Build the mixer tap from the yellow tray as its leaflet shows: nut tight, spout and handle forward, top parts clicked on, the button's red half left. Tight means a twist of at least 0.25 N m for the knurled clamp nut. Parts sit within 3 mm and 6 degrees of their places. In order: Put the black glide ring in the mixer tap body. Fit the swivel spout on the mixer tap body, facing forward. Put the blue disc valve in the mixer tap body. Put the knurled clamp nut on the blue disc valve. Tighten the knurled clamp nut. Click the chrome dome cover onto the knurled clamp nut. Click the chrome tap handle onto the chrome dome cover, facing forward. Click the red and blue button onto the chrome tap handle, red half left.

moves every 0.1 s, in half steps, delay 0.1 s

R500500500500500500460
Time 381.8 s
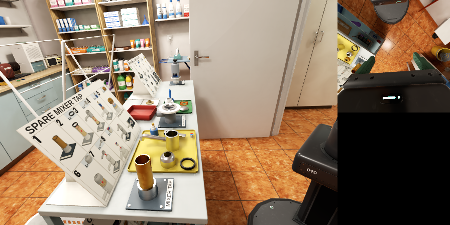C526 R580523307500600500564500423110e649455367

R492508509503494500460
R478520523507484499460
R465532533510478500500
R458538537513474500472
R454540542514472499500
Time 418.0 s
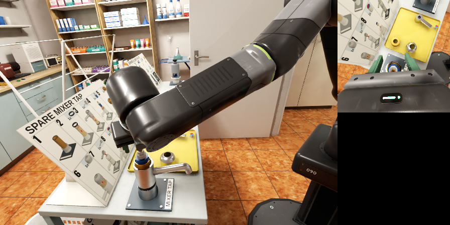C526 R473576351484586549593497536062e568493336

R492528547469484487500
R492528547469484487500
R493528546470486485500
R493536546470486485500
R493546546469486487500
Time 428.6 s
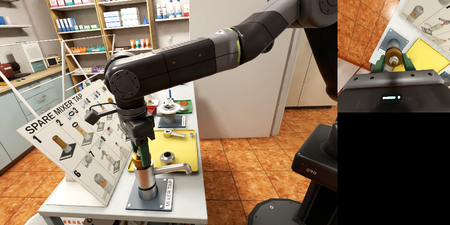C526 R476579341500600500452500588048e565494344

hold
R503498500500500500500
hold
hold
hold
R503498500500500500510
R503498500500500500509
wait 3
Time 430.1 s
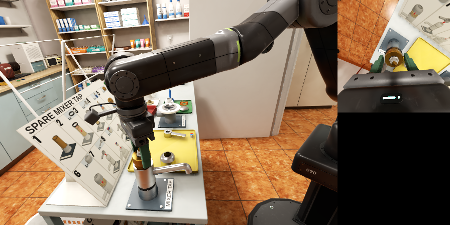C526 R476579341501600500443500582057e565494344

R503498500500396500500
R503498500500394500500
R503498500500394500500
R503498500500394500500
R503498500500394500500
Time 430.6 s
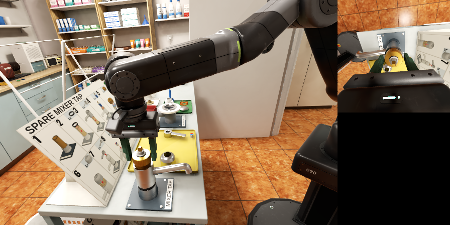C526 R476579341500600501400500490057e565494344

R503498500500394500500
R503498498500396500500
R503498498500396500500
R503498500500394500500
R503498500499394498500
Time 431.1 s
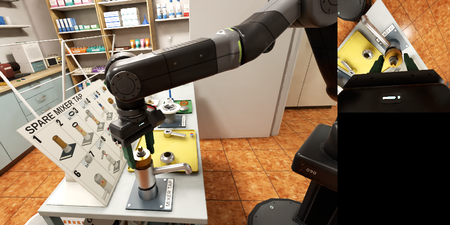C526 R476579341500600501452501412057e565493344

R503498500499394498500
R503498500500394500500
R503498500500396500500
R503498500500396500500
R503498500500394500500
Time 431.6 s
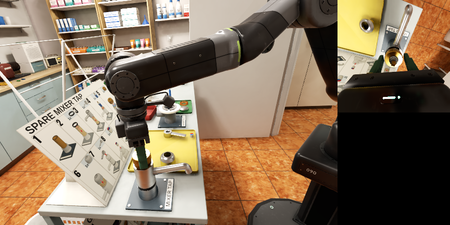C526 R476579341500600500546500411057e565494344

R503498500500394500500
R504498499500394500500
R503498498500396500500
R502496499500396500500
R503498500500394500500
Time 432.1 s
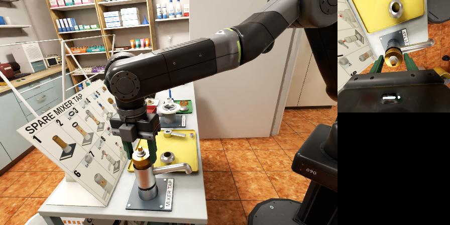C526 R476579341500600500599500487057e565494344

R503498500500394500500
R503498500500394500500
R503498500500394500500
R503498500500396500500
R503498500498396501500
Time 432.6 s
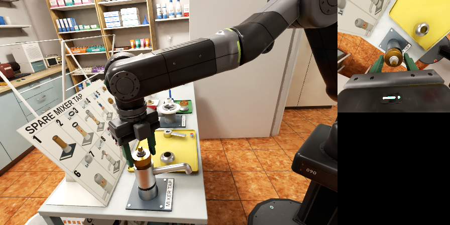C526 R476579341500600501573499569057e565494344

R503498500498394501500
R503498500500396500500
R503496498500426500500
R503498498500468500500
R503498500500492500500
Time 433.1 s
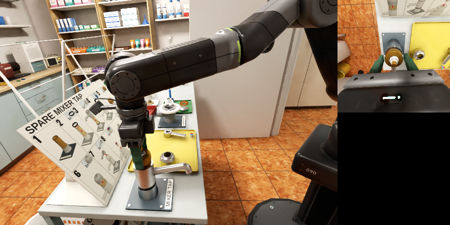C526 R476579341500600500500500600057e565494344

hold
hold
R504498499500502500460
R504498499500502500460
R503498500500500500460
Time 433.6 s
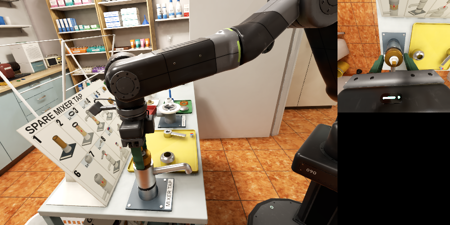C526 R476579341500600500500500600057e565494344

R503498500500500500460
R502498499500502500490
R502498499500530500490
R502498499501572502490
R502498499501598502500
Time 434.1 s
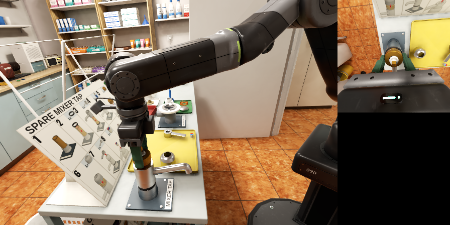C526 R476579341501600500515500599048e565494344

R503498500501606502500
R503498500501606502500
R503498500501606502500
R503498500500606500500
R503498500500606500500
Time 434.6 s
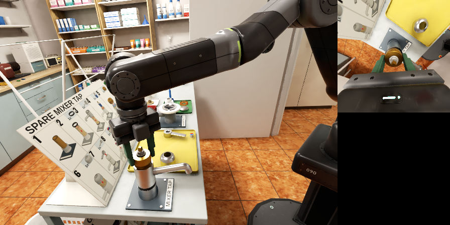C526 R476579341500600500590500544048e565494344

R503498500500606500500
R503498500500606500500
R503498500501606502500
R503498500501606502500
R503498500501604502500
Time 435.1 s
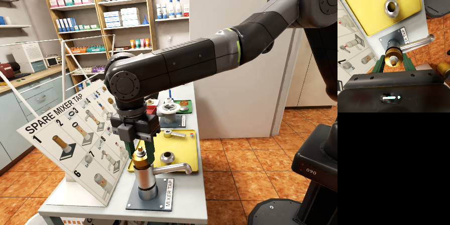C526 R476579341500600500581500442048e565494344

R503498500501604502500
R503498500501606502500
R504498499501606502500
R504498499500606500500
R504498499502606499500
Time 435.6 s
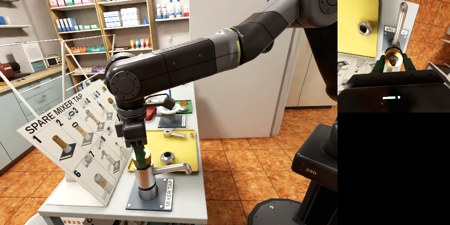C526 R476579341500600500498500400048e565494344

R504498499502606499500
R504498499502606499500
R504498499502606499500
R504498499502606499500
R504498499502606499500
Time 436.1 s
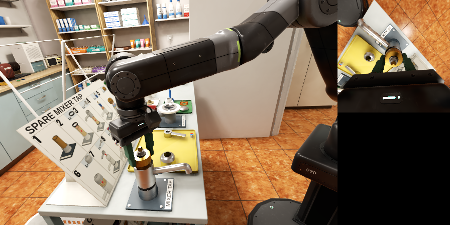C526 R476579341500600500421500438048e565494344

R504498499500606500500
R504498499500604500500
R504498499500604500500
R503498498500606500500
R503498498500606500500
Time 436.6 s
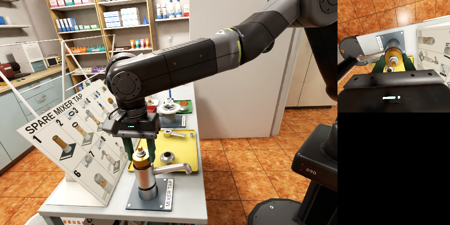C526 R476579341500600500405500530048e565493344

R503498498500606500500
R502498499500604500500
R502498499500574500500
R502498499500534500500
hold
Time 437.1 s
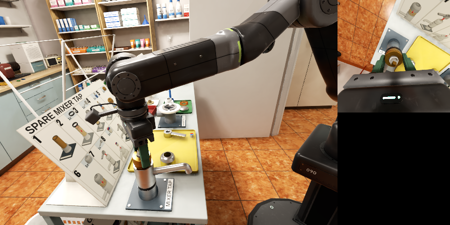C526 R476579341500600500456500590048e565494344

hold
R502498499500498500510
R502498499500498500509
hold
hold
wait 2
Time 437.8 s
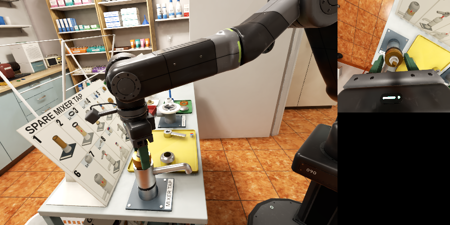C526 R476579341500600500457500591058e565494344

hold
R503496500500470500500
R503496500500428500500
R503498500500402500500
R503498500500394500500
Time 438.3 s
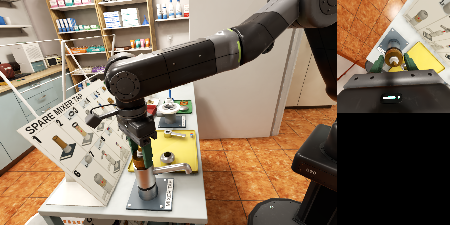C526 R476579341500600500423500564057e565494344

R504498499500394500500
R504498499500394500500
R503498500500394500500
R503498500500394500500
R503498500500394500500
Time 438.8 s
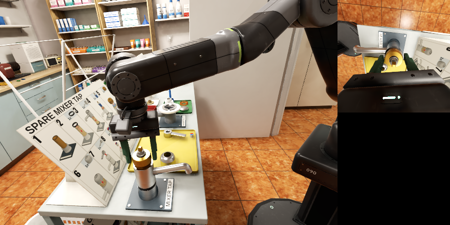C526 R476579341500600500402500481057e565493344

R503498500500394500500
R503498500500396500500
R503498500500396500500
R503498498500394500500
R503498498502394499500
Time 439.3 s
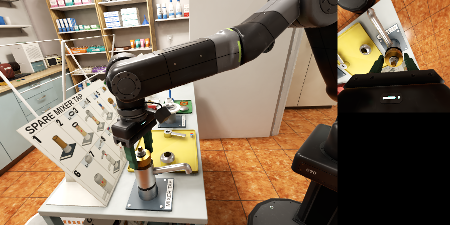C526 R476579341500600500460500408057e565493344

R503498500502394499500
R503498500500394500500
R503496500500394500500
R503496500500394500500
R503498500500394500500
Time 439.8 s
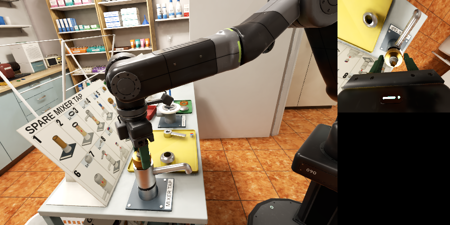C526 R476579341500600501554500416057e565494344

R503498500500396500500
R503498500500396500500
R503498500500394500500
R503498500500394500500
R503498498500394500500
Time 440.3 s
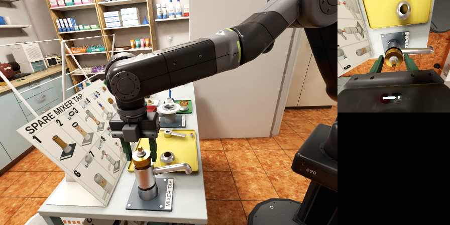C526 R476579341500600500600500498057e565494344

R503498498500394500500
R503498500500394500500
R503498500500396500500
R503498500500396500500
R503498500500394500500
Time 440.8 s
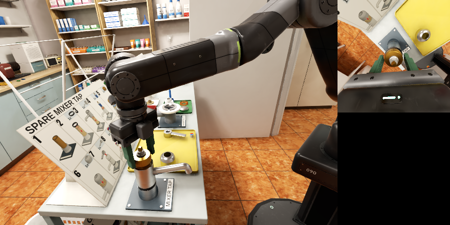C526 R476579341500600500559499581057e565494344

R503498500500396500500
R503498500500426500500
R502498499500466500500
hold
hold
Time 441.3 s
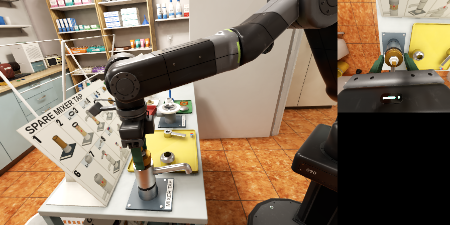C526 R476579341500600501499499600057e565494344

R504498499498502501460
R504498499498500501460
R503496500500500500460
R503498500500500500460
R503498500500502500490
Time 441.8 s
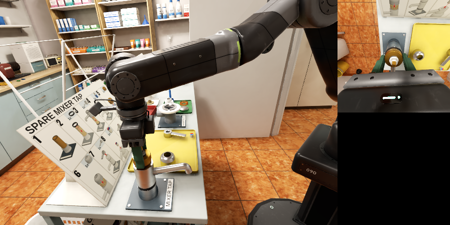C526 R476579341500600500499500600049e565494344

R503498500500532500490
R503498500501572502490
R503498500501598502500
R503498500500606500500
R503498500500606500500
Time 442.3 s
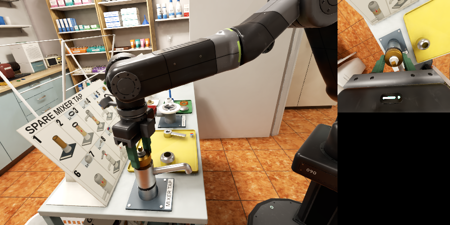C526 R476579341500600500551500586048e565494344

R503498500500606500500
R503498500500606500500
R503498500500606500500
R503498500500606500500
R503498500500606500500
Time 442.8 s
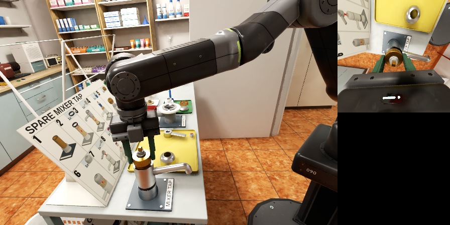C526 R476579341500600500600500506048e565494344

R503498500500606500500
R503498500500604500500
R503498500500604500500
R503498500500606500500
R503498500500606500500
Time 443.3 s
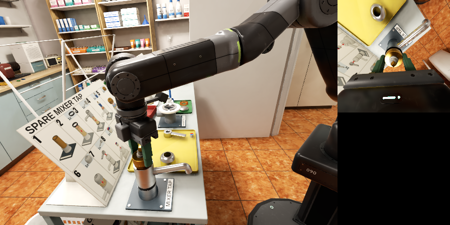C526 R476579341500600500562500421048e565494344

R504498499500606500500
R504498499500606500500
R504498499500606500500
R504498499500606500500
R503498500500606500500
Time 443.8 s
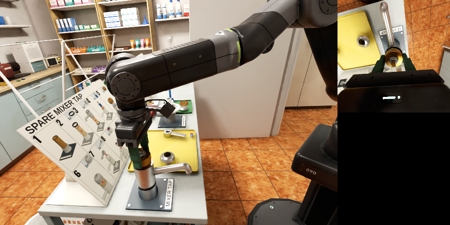C526 R476579341500600500460500408048e565494344

R504498499500606500500
R504498499500606500500
R504498499500606500500
R504498499500604500500
R504498499500604500500
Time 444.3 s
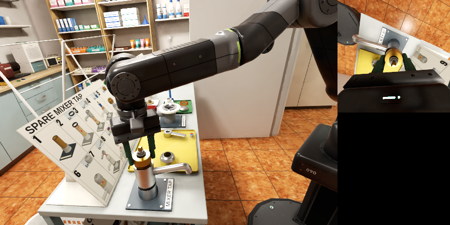C526 R476580341500600500404500473048e565494344

R504498499500606500500
R503498500500606500500
R503498500500606500500
R503498500500606500500
R503498498500604500500
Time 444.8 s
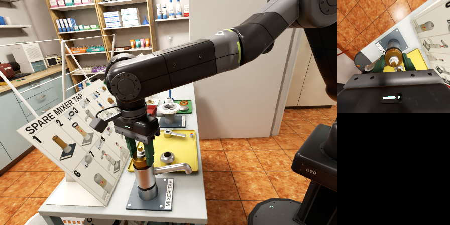C526 R476580341500600500430500571048e565494344

R502498499500574500500
R502498499500534500500
hold
hold
R503498500500498500510
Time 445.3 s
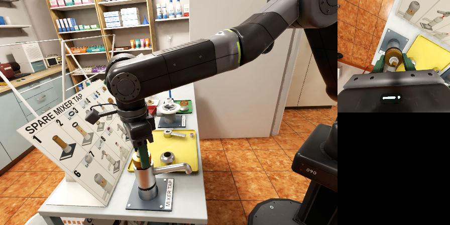C526 R476580341500600500458500591048e565494344

R503498500500498500508
hold
hold
hold
hold
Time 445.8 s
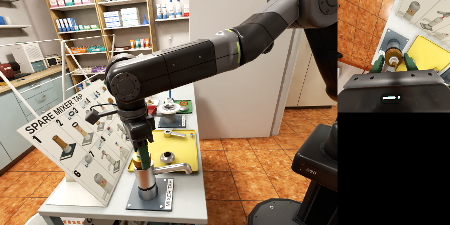C526 R476580341500600500457500590056e565494344

hold
R503496498500468500500
R503496498500424500500
R503498500500398500500
R503498500500390500500
R503498500500390500500
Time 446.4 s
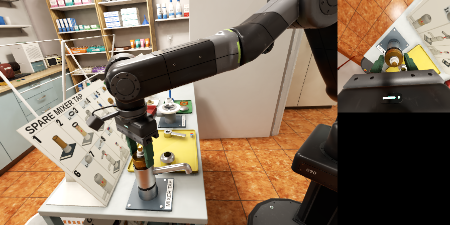C526 R476579341500600500421500562056e565494344

R503498500500390500500
R503498500500390500500
R503498500500390500500
R503498500500390500500
R503498500500390500500
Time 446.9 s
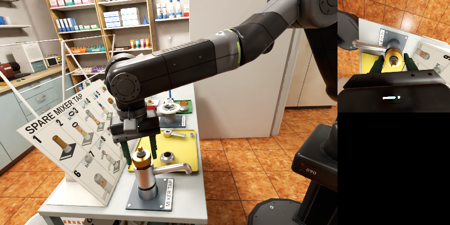C526 R476580341500600501406500466056e565494344

R503498500500390500500
R504498499500390500500
R504498499500390500500
R502498499500390500500
R502498499500390500500
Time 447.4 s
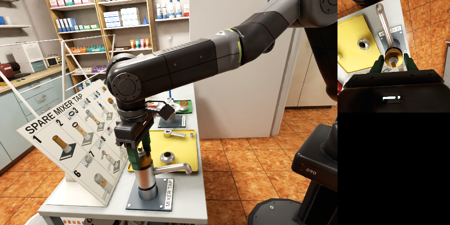C526 R476580341500600500480500402056e565493344

R503498500500390500500
R503498500500390500500
R503498500502390499500
R503498500502390499500
R504498499500390500500
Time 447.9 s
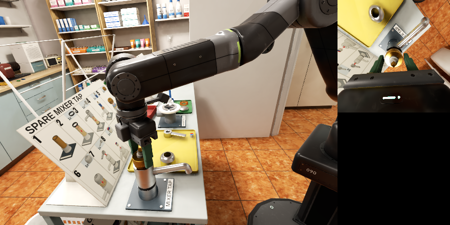C526 R476580341500600500573500431056e565494344

R503496500500390500500
R503496500500390500500
R502498499500390500500
R503498500500390500500
R503498500500390500500
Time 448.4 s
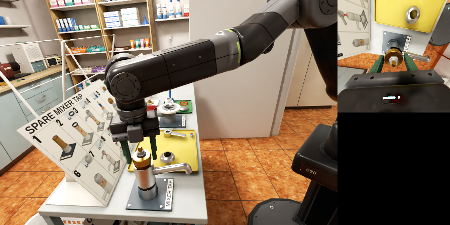C526 R476579341500600501597500525056e565494344

R504498499500390500500
R504498499500390500500
R503498500500392500500
R503498500500422500500
R502498499500466500500
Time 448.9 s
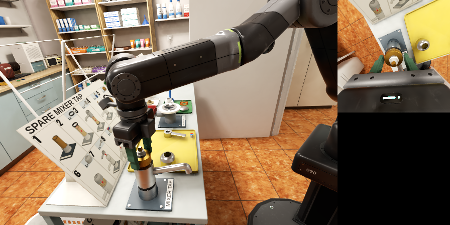C526 R476579341500600501530499595056e565494344

hold
R503498500
hold
hold
R503498500500500500492
hold
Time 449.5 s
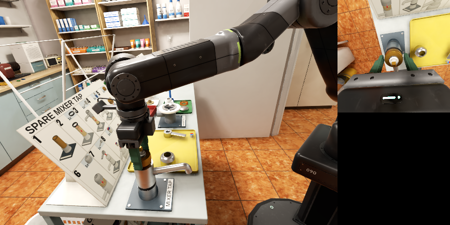C526 R476580341500600501515499599056e565494344

hold
hold
R503498500500500500492
hold
R503498500500514500500
